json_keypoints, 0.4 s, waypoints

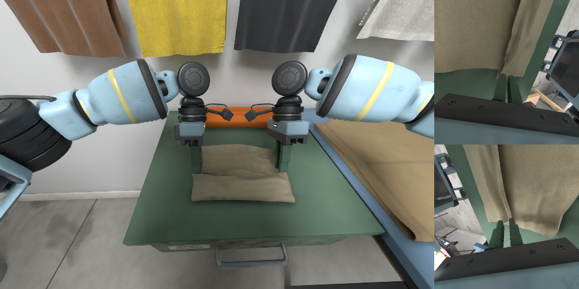R 473 -170 840, -50 -2 -87, 87 3 -50, 13. L 471 54 839, -49 -1 -87, -87 -2 49, 6. Base. Head 0 45. Camera 243 0 1151, 71 0 -71, 0 -100 0
{"right": {"points": [533.1, -167.5, 944.5, 459.2, -170.8, 848.6, 487.5, -169.7, 832.3]}, "left": {"points": [530.5, 55.5, 943.6, 459.8, 53.6, 845.8, 482.6, 54.0, 832.8]}, "base": [0.0, 0.0, 0.000], "head": [-0.002, 0.786]}

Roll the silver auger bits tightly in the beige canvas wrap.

{"right": {"points": [535.4, -168.6, 943.5, 457.3, -172.1, 850.0, 494.1, -170.7, 828.9]}, "left": {"points": [533.1, 54.9, 942.8, 455.2, 52.8, 849.1, 492.1, 53.5, 828.1]}, "base": [-0.6, -0.4, 0.000], "head": [-0.003, 0.783]}
